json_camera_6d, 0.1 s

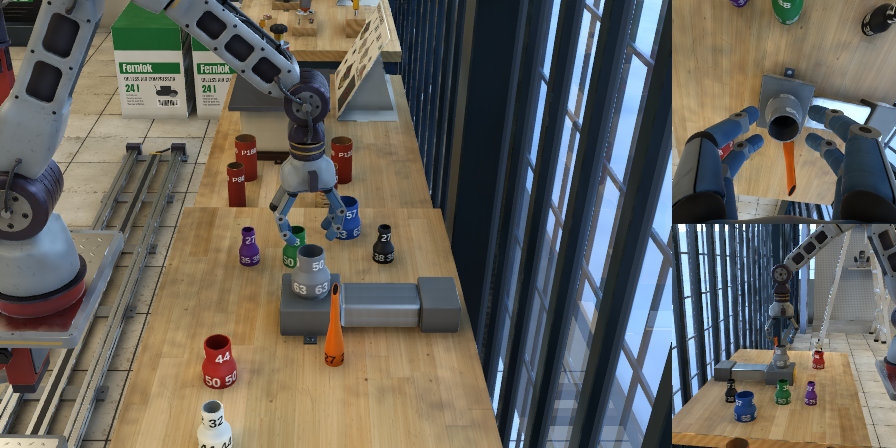R -49 11 1402, 0 86 51, 97 -12 21, 53, tips 19 -35 147, 18 35 146, -18 34 146, -18 -33 146. Camera 896, 1 -86 -50
{"arm": {"position": [-0.049, 0.011, 1.402], "rotation": [-0.247, -0.493, 0.835, 0.969, -0.123, 0.214], "gripper": 0.053, "thumb": [0.019, -0.035, 0.147], "index": [0.018, 0.035, 0.146], "middle": [-0.018, 0.034, 0.146], "ring": [-0.018, -0.033, 0.146]}}

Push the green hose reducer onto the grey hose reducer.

{"arm": {"position": [-0.058, -0.015, 1.446], "rotation": [-0.196, -0.498, 0.845, 0.981, -0.097, 0.170], "gripper": 0.054, "thumb": [0.019, -0.036, 0.147], "index": [0.018, 0.035, 0.147], "middle": [-0.018, 0.034, 0.147], "ring": [-0.018, -0.034, 0.147]}}
